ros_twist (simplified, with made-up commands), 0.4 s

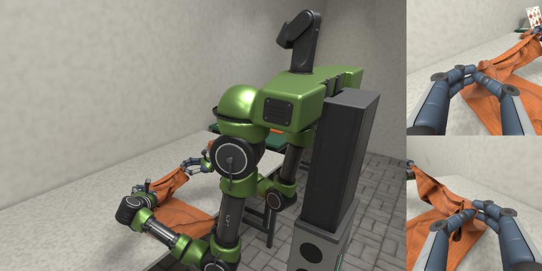R 570 -130 1009, 79 58 -20, 61 -75 25, 0, tips 0 -5 142, 12 5 144, -12 6 144. L 567 128 1010, 81 -56 -19, -59 -77 -25, 0, tips 0 5 141, 12 -5 143, -12 -5 144. Base. Camera -264 822 1670, 56 -74 -36, -79 -61 3

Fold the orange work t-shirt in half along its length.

right_twist: {linear: {x: -0.002, y: 0.001, z: 0.001}, angular: {x: 0.00, y: 0.00, z: 0.00}}
right_gripper: {position: 0.000}
right_thumb: {thumb_x: 0.000, thumb_y: 0.000, thumb_z: 0.000}
right_index: {index_x: 0.000, index_y: 0.000, index_z: 0.000}
right_middle: {middle_x: 0.000, middle_y: 0.000, middle_z: 0.000}
left_twist: {linear: {x: -0.002, y: 0.001, z: 0.001}, angular: {x: 0.00, y: 0.00, z: 0.00}}
left_gripper: {position: 0.000}
left_thumb: {thumb_x: 0.000, thumb_y: 0.000, thumb_z: 0.000}
left_index: {index_x: 0.000, index_y: 0.000, index_z: 0.000}
left_middle: {middle_x: 0.000, middle_y: 0.000, middle_z: 0.000}
cmd_vel: {linear: {x: -0.130, y: 0.000}, angular: {z: 0.001}}
